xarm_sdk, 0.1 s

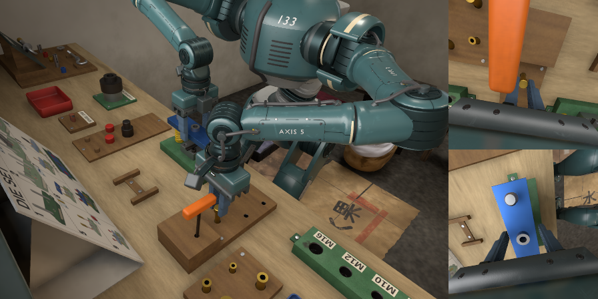R 356 5 94, -1 0 -100, -100 -1 1, 62. L 464 222 64, 0 0 -100, -3 -100 0, 17. Base. Camera 796 547 573, -57 -55 -61, -74 67 7
right.set_servo_cartesian([356.4, 5.3, 93.8, 179.6, 0.2, -89.3])
right.set_gripper_position(478)
left.set_servo_cartesian([464.3, 221.6, 64.4, 179.9, 0.0, -1.6])
left.set_gripper_position(135)
base.move(0.0, 0.0, 0.0)

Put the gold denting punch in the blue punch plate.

right.set_servo_cartesian([358.0, 3.8, 113.8, 179.6, 0.2, -89.3])
left.set_servo_cartesian([464.3, 221.7, 64.5, 179.9, -0.1, -1.6])
left.set_gripper_position(0)
base.move(-0.1, -0.1, 0.0)
